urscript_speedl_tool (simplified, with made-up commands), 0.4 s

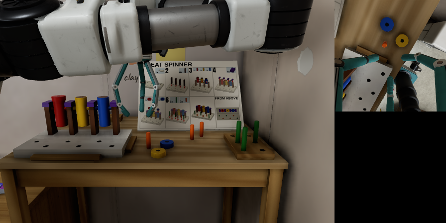R -83 157 633, 0 100 0, -9 0 -100, 57, tips 0 -35 200, 30 17 200, -30 17 200. Camera 287, 0 24 97, 100 1 0

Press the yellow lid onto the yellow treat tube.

speedl(in_tool([0.097, 0.025, 0.136, 0.00, 0.00, 0.00]), a=5)
rq_move(172)
set_thumb([0.000, 0.000, 0.000])
set_index([0.000, 0.000, 0.000])
set_middle([0.000, 0.000, 0.000])
